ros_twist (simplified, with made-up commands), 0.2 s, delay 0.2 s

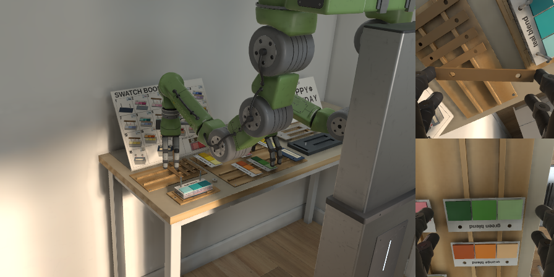R 436 -136 44, 0 0 -100, -100 -3 0, 125, tips 18 -70 147, 18 70 147, -18 70 147, -18 -70 147. L 525 222 91, 0 0 -100, -87 49 0, 117, tips 18 67 147, 18 -66 147, -18 -64 148, -18 63 147. Base. Camera -585 902 711, 73 -56 -39, -59 -81 4

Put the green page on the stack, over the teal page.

right_twist: {linear: {x: 0.000, y: 0.000, z: 0.000}, angular: {x: 0.00, y: 0.00, z: 0.00}}
right_gripper: {position: 0.124}
right_thumb: {thumb_x: 0.000, thumb_y: 0.000, thumb_z: 0.000}
right_index: {index_x: 0.000, index_y: 0.000, index_z: 0.000}
right_middle: {middle_x: 0.000, middle_y: 0.000, middle_z: 0.000}
right_ring: {ring_x: 0.000, ring_y: 0.000, ring_z: 0.000}
left_twist: {linear: {x: -0.075, y: -0.025, z: 0.000}, angular: {x: -0.01, y: -0.03, z: -0.99}}
left_gripper: {position: 0.101}
left_thumb: {thumb_x: 0.000, thumb_y: -0.010, thumb_z: 0.000}
left_index: {index_x: 0.000, index_y: 0.008, index_z: 0.001}
left_middle: {middle_x: 0.000, middle_y: 0.009, middle_z: 0.003}
left_ring: {ring_x: 0.000, ring_y: -0.009, ring_z: 0.003}
cmd_vel: {linear: {x: 0.000, y: 0.000}, angular: {z: 0.00}}
